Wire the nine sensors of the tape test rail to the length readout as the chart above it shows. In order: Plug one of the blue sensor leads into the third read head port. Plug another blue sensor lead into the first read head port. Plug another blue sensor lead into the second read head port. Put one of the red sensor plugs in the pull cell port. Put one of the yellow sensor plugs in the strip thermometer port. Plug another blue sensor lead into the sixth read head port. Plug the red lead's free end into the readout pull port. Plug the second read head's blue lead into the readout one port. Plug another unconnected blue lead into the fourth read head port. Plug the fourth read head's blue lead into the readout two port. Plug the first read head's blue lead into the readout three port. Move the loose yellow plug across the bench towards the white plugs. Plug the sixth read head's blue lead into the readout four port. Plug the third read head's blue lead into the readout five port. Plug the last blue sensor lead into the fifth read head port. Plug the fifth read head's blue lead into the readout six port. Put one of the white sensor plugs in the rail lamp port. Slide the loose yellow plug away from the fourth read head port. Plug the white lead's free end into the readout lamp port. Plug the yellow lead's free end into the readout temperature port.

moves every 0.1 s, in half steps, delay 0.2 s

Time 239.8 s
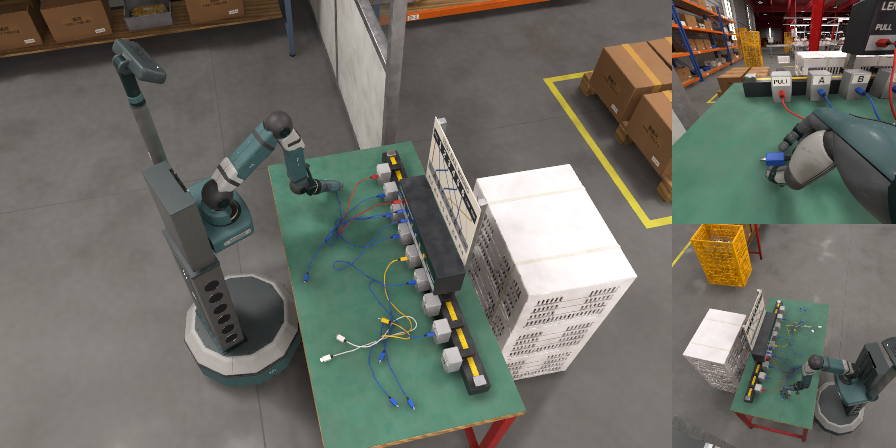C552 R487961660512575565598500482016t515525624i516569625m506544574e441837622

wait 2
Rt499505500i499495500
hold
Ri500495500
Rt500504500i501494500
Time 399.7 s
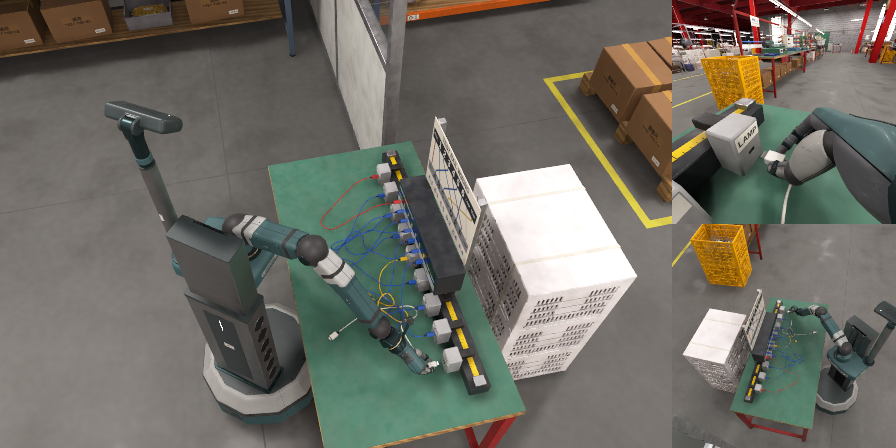C552 R569955449565574516527498404006t517531624i516559625m507545563e472857502

R507500502500500500500t501508498i501492498
R516498502500498500500t501507498i501493498
R516498502
R510498502t500506499i501493498m500500501
R504500502i501494498
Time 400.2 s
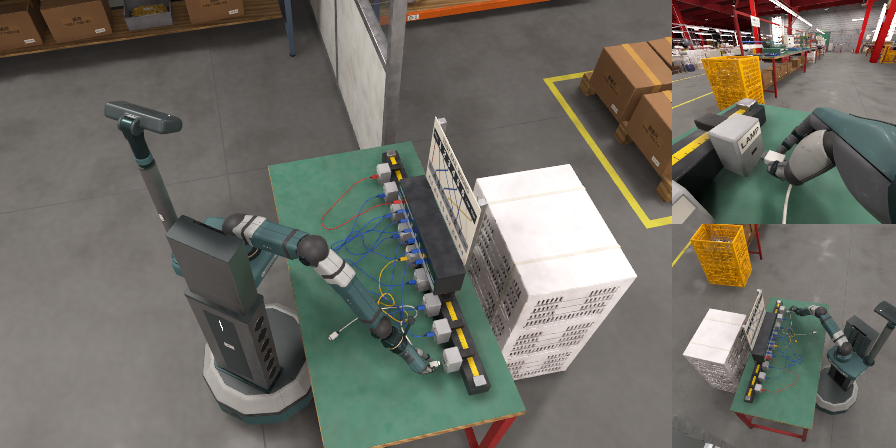C552 R571954450565574517527498404006t517531624i516560625m507545563e473858502

hold
Rm500499501
hold
hold
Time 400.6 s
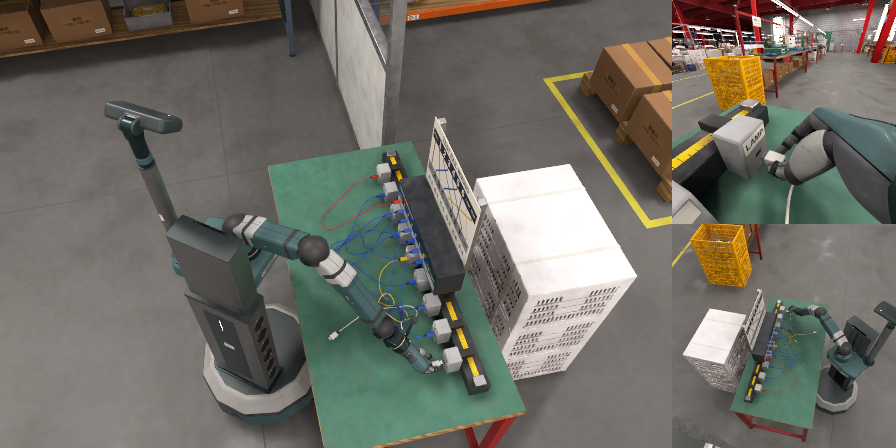C552 R572955450565574517528498404006t517531625i516560625m507545563e473858503

R507500502m500500501
R514500503500498500500
R513500502
R507498502
R506498500
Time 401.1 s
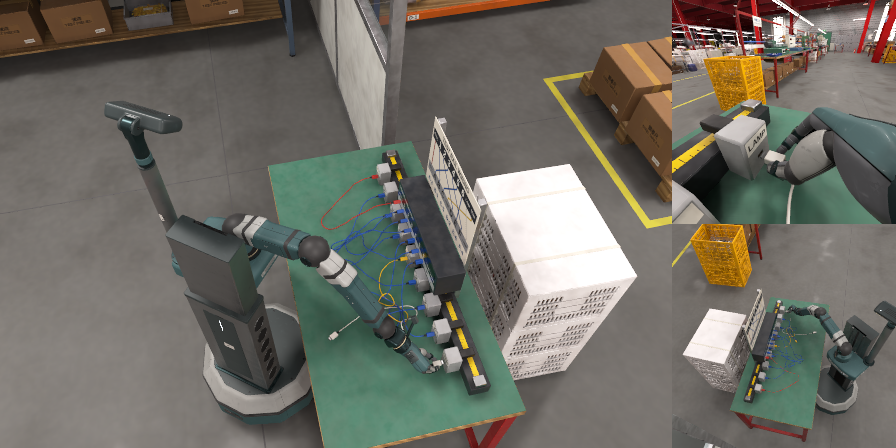C552 R574955450565574518528498404006t517531625i516560625m507544565e474860503

R506500497
R506502497t501507498i501493498
R506500500t502508498i501492498m499500499
R506500503t503510497i502490497
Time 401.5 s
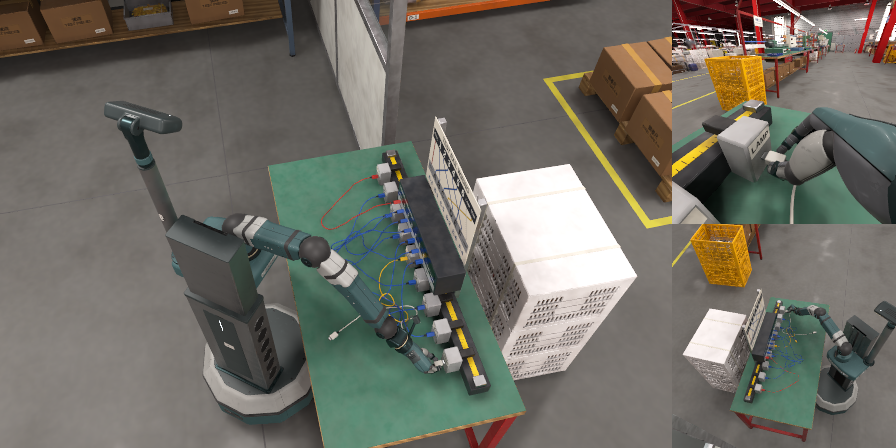C552 R574954450565574518528498404006t515531624i516560625m507544565e474860503

R506502503t503511497i502489496m500501499
Rt503512497i502488496m500501499
Ri502487496
hold
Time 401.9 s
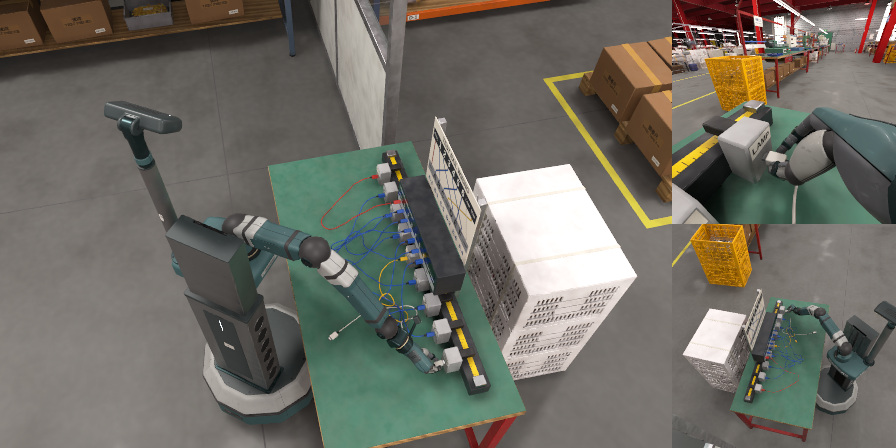C552 R575954450565574518528498404005t515532624i516560625m506545564e474861503

hold
Rt504513496
hold
Rt504515495i502485494
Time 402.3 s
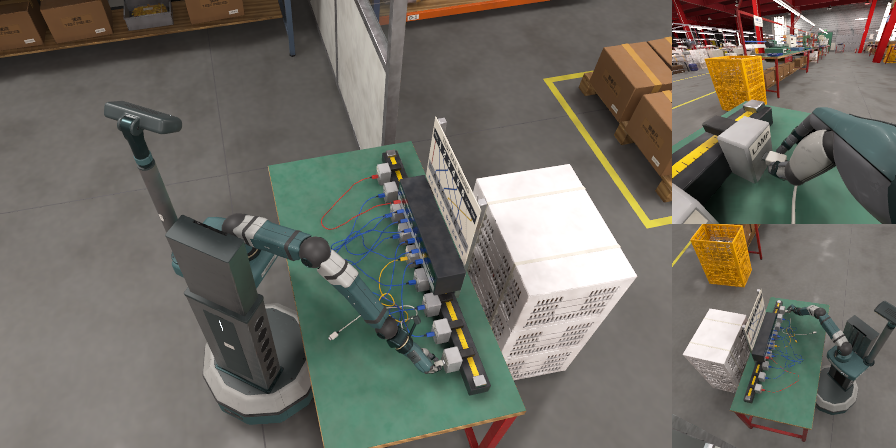C552 R575954450565574518528498404006t515532624i516559625m506545563e474861503

R507502504500498500500t504523492i504477490
R511502506t505524491i505476489
R514502506t505525490i505476489
R515504507500498500500i504475489
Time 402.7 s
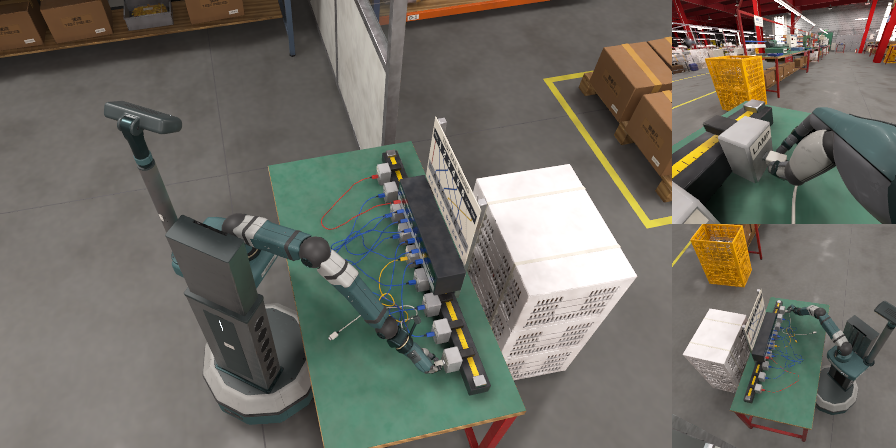C552 R575954450565574518529498404005t515533624i516559625m506545563e474861503

R515504507
R517504509
R515504507
Rt502524491
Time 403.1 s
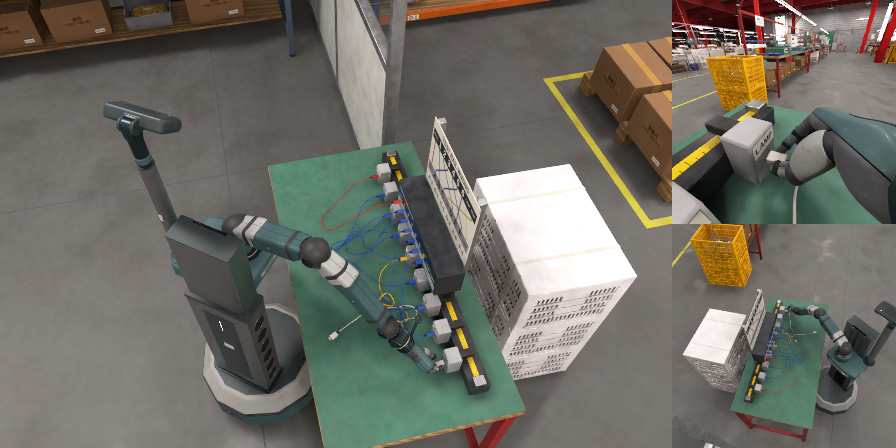C552 R576955451565574518529498404004t515533624i516560625m506545563e475862503

hold
hold
R506502503t502513496i502487495
R501500501t501500500i500499500
R501500501t501498500i500502500
